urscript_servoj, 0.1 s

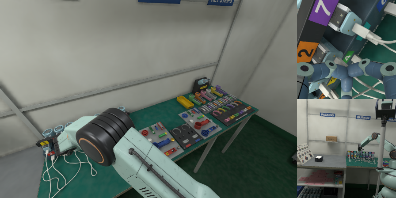R joints -36 47 80 113 -31 90, 620 337 94, 63 -5 -78, -78 1 -63, 0, tips 0 -5 131, 8 5 133, -8 5 133. Torso joints 266. Base. Camera 50 169 731, 71 -38 -59, -47 -88 0
servoj([-0.6204, 0.8246, 1.3885, 1.9799, -0.5324, 1.5727])
rq_move(255)
set_thumb([0.000, -0.005, 0.131])
set_index([0.008, 0.005, 0.133])
set_middle([-0.008, 0.005, 0.133])
set_torso([0.266])
set_base([0.000, 0.000, 0.0000])

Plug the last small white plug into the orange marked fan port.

servoj([-0.6277, 0.8235, 1.4097, 1.8928, -0.5348, 1.6606])
set_thumb([0.000, -0.006, 0.129])
set_index([0.002, 0.001, 0.127])
set_middle([-0.002, 0.001, 0.126])
set_base([0.000, 0.000, 0.0001])
